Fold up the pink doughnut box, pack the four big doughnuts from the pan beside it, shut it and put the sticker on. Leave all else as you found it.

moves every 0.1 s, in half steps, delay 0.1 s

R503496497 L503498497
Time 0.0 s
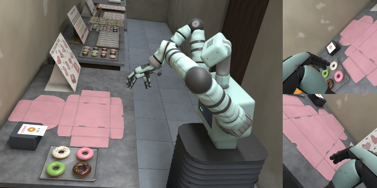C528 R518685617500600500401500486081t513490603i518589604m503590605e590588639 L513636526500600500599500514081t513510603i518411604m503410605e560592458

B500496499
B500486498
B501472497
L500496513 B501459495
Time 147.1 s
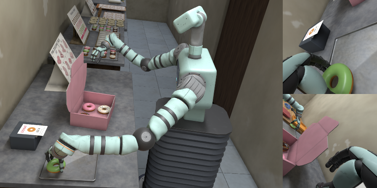C528 R447666654473587458453450427035t513516604i518563605m504563605e530668672 L436708466500600500575500433066t512501605i518423605m503422605e523662462

L540476596502510499500
L540474599503510497500
L538472598503510497500t501489500m500504500
L536470597504512499500
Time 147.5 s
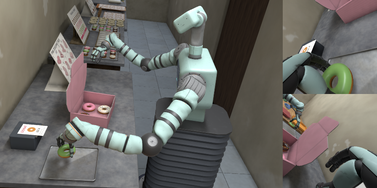C528 R447666654473587458453450427035t513516604i518563605m504563605e530668671 L444703485500600500570500429065t512500605i517423605m503423605e530665458

L537470599504512499500
L537470599503512497500
L534470599502512499500e481508521
L533472600502510499500
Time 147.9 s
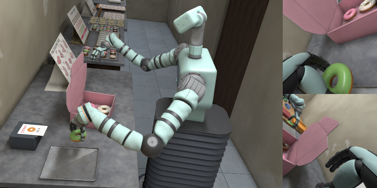C528 R447666654473587458453450427035t513516604i518563605m504563605e530668671 L451697507501600501564500423063t512499605i517423605m503423605e530666459

L534474601502510499500t500489500i501509500m500505500
L531476601502512499500
L531480601502512499500
L532484603501510502500e465512549
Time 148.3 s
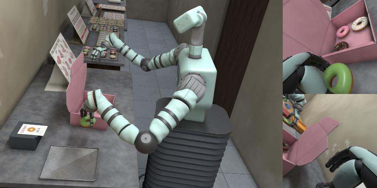C528 R447666654473587458453450427035t513516604i518563605m504563605e530668671 L458692529502600501558500418062t512499604i518425605m503424605e524667464

L529490602501510502500e466518556
L529496602501512502500e464514560
L528502601500512503500e468514565
L525506593500510503500e473514566
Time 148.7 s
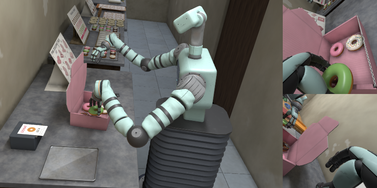C528 R447666654473587458453450427035t513516604i518563605m504563605e530669672 L465690552501600501551500414061t512499604i519425605m503425605e516669476

L516504557500506503500e486508543
L507498518e495504517
hold
hold
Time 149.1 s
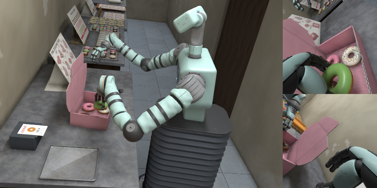C528 R447666655473587458453450427035t513516604i518563605m504563605e530668671 L468692565500600499546500411061t512498604i519425605m503425605e513671485

L502498496t501489501i499507501
hold
L503514500
L503546500
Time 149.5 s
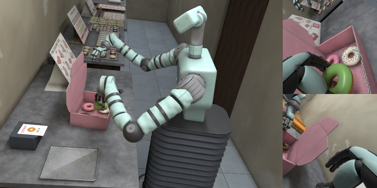C528 R447666654473587458453450427035t513516604i518563605m504563605e530668671 L468692565500600500546500411060t512498605i518425606m503425605e513671485

L503566500
L503572500
L502566499
L503550497
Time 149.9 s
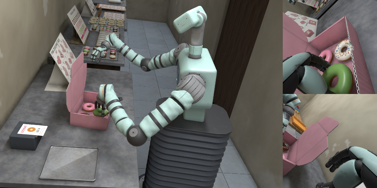C528 R447666654473587458453450427035t513516604i518563605m504563605e530668671 L468705566500600500546500411060t512498605i518425606m503425605e518678486

L503532497500500500500
L502518499
L502510499
hold
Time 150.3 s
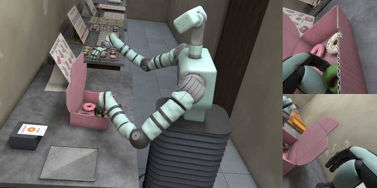C528 R447666654473587458453450427035t513516604i518563605m504563605e530668671 L468714565500600500546500411060t512498605i518425606m503425605e521681487

hold
R501470473502516499500t500501500 Lt501492500i500505500m500502500
R501444448502530496500 L502496499t500497500i500502500m500501500
R504432435502534496500 L503494497t500501500i500499500m500499500
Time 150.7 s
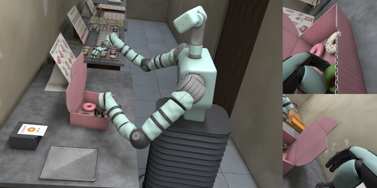C528 R446664652472587460449451429035t513516604i518563605m504563605e531669671 L468715566500600500546500411060t512498605i518425606m503425605e521681487

R504430432502534496500 L503488497t500501500i500498500m500498500
R504430429500534497500e483494485 L502468499t500502500i500498500m500498500
R505430427500534497500t500499500e474486480 L501446502t500502500i500497500m500497500
R504432422500534497500e464476478 L502428499t500506500i500494500m500492500e475474497
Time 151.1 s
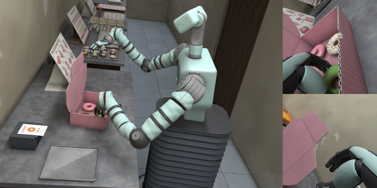C528 R446649638465589470431454444034t513517604i518563605m504563605e530670670 L468711565500600500546500411064t512500605i518423606m503423605e520680486

R503434418500536497500e457468473 L502416493500502500500t500511498i500491500m500487500e472468492
R499438416499536498500e451462462 L509422470501512502500t501510498i500489498m500488499
R494444414500534500500e447460451 L516440440503522503500
R489452414501534502500e447462438 L519466415504524502500
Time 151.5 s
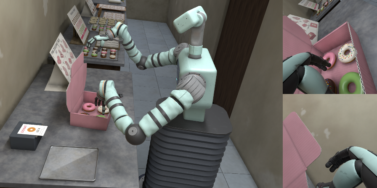C528 R446636621460590481417456465035t513516604i518563605m504563605e521662664 L469695563499600500543501410081t512509604i518413605m503412605e516673483

R484460415500534503500 L517488401504522502500
R477470418501534504500 L515502398506520501500i500499499
R470480422502536506500 L512510405507516499500e555498444
R462490425502534509500 L509506441506508498500e536504471
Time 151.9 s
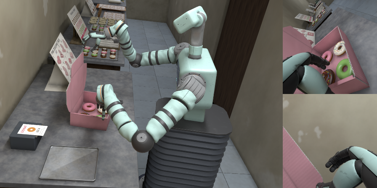C528 R441627602455589493412455488035t513516604i518563605m504563605e510654649 L472692543497600504527505404081t513512603i518410604m503409604e524670467

R460498435500530510500 L505502481e509502492
R475502463501520507500
R492500491
hold
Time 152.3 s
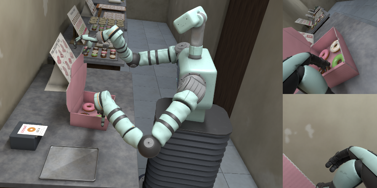C528 R433626589450587504414450507035t513516604i518563605m504563605e505648634 L473693535498600507524507403081t513512603i518412605m503409604e529670463

hold
hold
hold
hold
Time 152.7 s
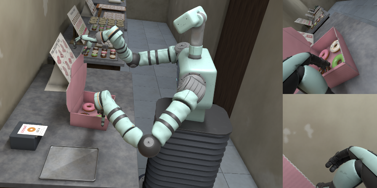C528 R433626589450586504414449507035t513516604i518563605m504563605e505648634 L473693535498600507524507403081t513512603i518412605m503409604e529670463

R501500504
hold
hold
hold
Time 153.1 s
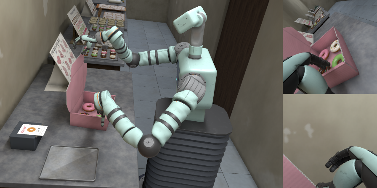C528 R433627589450586504414450507035t513516604i518563605m504563605e505649634 L473693535499600507524507403081t513512603i518412605m503409604e529670463

hold
R498530501500500497500t500505500i500496500m500496500 L500510500
R497560503499500496500 L500522500
R500556503i500496500m500496500 L503518500
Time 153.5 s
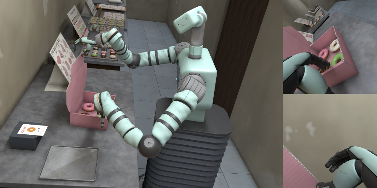C528 R432632589451587504413451507031t513518604i518561605m504561605e506650634 L473695535499600507524507403081t513512603i518412605m503409604e529670463

R504536502t500504500i500496500m500496500 L504512502
R506516501t500504500i500496500m500496500 L503508503
Rt500504500i500496500m500496500 L501506502
Rt500504500i500496500m500496500 L503504500
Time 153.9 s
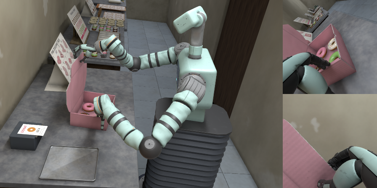C528 R432639589451587504413451507021t513523604i518556605m504556605e508656636 L473698535499600507524507403081t513512603i518412605m503409604e531672463

R501498502t500504500i500496500m500496500
Rt500504500i500496500m500496500 Li500496498
Rt500504500i500495500m500496500
Rt500504500i500495500m500496500 Li500495498
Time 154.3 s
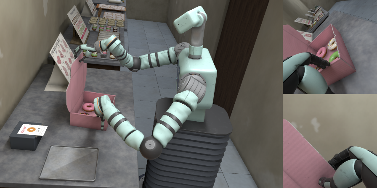C528 R432639589452587504413451507012t513527604i518552605m504551605e508656636 L473698535498600508524508403081t513512603i518412605m503408604e531673463

R504496502t500504500i500495500m500496500 Li500495497m501501501
R511498501501500507500t500505500i500495500m500495500 Li500495497
R518498500501500514500t500505500i500495500m500495500 Li500497499
R523500502501500520500t500499500i500500499m500495500 L503500503497502500500i500498499
